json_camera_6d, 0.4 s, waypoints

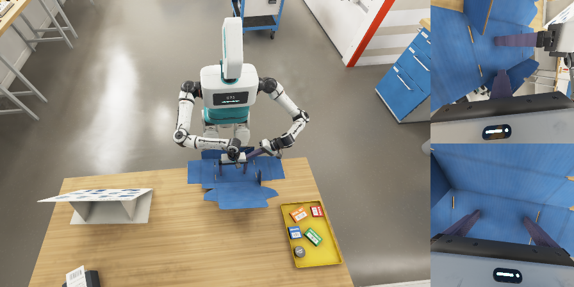R 104 173 1248, 3 63 77, -100 7 -2, 128. L 201 80 1277, -75 39 54, -66 -38 -64, 0. Base. Camera 1960, -2 -54 -84
{"right": {"position": [0.104, 0.173, 1.248], "rotation": [0.068, 0.770, -0.635, -0.997, 0.073, -0.018], "gripper": 0.128}, "left": {"position": [0.201, 0.080, 1.277], "rotation": [0.048, 0.837, -0.545, -0.662, -0.382, -0.645], "gripper": 0.000}, "base": [0.000, 0.000, 0.000]}

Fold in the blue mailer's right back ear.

{"right": {"position": [0.103, 0.178, 1.259], "rotation": [0.080, 0.774, -0.629, -0.996, 0.083, -0.024], "gripper": 0.128}, "left": {"position": [0.286, 0.069, 1.249], "rotation": [0.048, 0.837, -0.545, -0.661, -0.382, -0.645], "gripper": 0.000}, "base": [0.000, 0.000, 0.000]}
